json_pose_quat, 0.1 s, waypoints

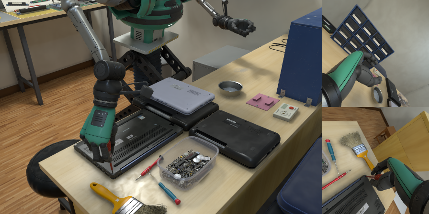R 318 -673 87, -13 18 -98, 25 -95 -21, 10, tips 15 33 124, 24 58 125, 6 57 125, -10 44 56, -22 42 50. L 363 212 207, 37 -93 -2, -93 -36 -3, 42, tips 15 -18 124, 23 -75 126, 6 -75 125, -10 -40 66, -21 -39 60. Base. Camera 765 -1092 584, -47 72 -51, 84 54 -2
{"right": {"position": [0.318, -0.673, 0.087], "rotation": [0.097, -0.985, -0.133, 0.053], "gripper": 0.010, "thumb": [0.015, 0.033, 0.124], "index": [0.024, 0.058, 0.125], "middle": [0.006, 0.057, 0.125], "ring": [-0.010, 0.044, 0.056], "little": [-0.022, 0.042, 0.050]}, "left": {"position": [0.363, 0.212, 0.207], "rotation": [0.385, 0.584, -0.412, 0.585], "gripper": 0.042, "thumb": [0.015, -0.018, 0.124], "index": [0.023, -0.075, 0.126], "middle": [0.006, -0.075, 0.125], "ring": [-0.010, -0.040, 0.066], "little": [-0.021, -0.039, 0.060]}, "base": [0.000, 0.000, 0.000]}

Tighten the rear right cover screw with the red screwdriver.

{"right": {"position": [0.317, -0.674, 0.083], "rotation": [0.103, -0.992, -0.046, 0.049], "gripper": 0.001, "thumb": [0.017, 0.050, 0.118], "index": [0.022, 0.049, 0.122], "middle": [0.006, 0.051, 0.123], "little": [-0.021, 0.042, 0.050]}, "left": {"position": [0.363, 0.211, 0.206], "thumb": [0.015, -0.018, 0.125], "ring": [-0.010, -0.041, 0.066]}, "base": [0.000, 0.001, -0.001]}
